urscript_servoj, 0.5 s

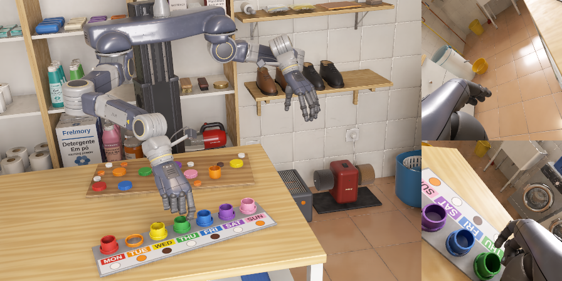R joints 35 89 -95 52 80 -50 21, 711 -272 43, 0 0 -100, 100 3 0, 37, tips 15 11 112, 15 82 113, 6 44 71, -10 40 61, -22 40 55. L joints 71 75 -70 116 61 -85 37, 463 279 112, 0 0 -100, -100 1 0, 96, tips 15 12 123, 21 -106 124, 4 -106 125, -13 -107 122, -28 -104 102. Torso joints 542. Base. Camera 1666 -649 691, -82 41 -40, 47 88 -7
servoj([0.6095, 1.5468, -1.6552, 0.9103, 1.3884, -0.8706, 0.3605]) # right
rq_move(158) # right
set_thumb([0.015, 0.011, 0.112]) # right
set_index([0.015, 0.082, 0.113]) # right
set_middle([0.006, 0.044, 0.071]) # right
set_ring([-0.010, 0.040, 0.061]) # right
set_little([-0.022, 0.040, 0.055]) # right
servoj([1.2450, 1.3044, -1.2283, 2.0318, 1.0629, -1.4818, 0.6427]) # left
rq_move(0) # left
set_thumb([0.015, 0.012, 0.123]) # left
set_index([0.021, -0.106, 0.124]) # left
set_middle([0.004, -0.106, 0.125]) # left
set_ring([-0.013, -0.107, 0.122]) # left
set_little([-0.028, -0.104, 0.102]) # left
set_torso([0.542])
set_base([0.000, 0.000, 0.0000])

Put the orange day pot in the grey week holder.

servoj([0.7168, 1.6119, -1.6899, 1.3658, 1.3001, -0.8873, 0.5641]) # right
rq_move(160) # right
set_thumb([0.015, 0.012, 0.112]) # right
set_middle([0.006, 0.044, 0.074]) # right
set_ring([-0.010, 0.040, 0.065]) # right
set_little([-0.022, 0.040, 0.058]) # right
servoj([1.2433, 1.3069, -1.2260, 2.0302, 1.0652, -1.4832, 0.6428]) # left
set_torso([0.541])
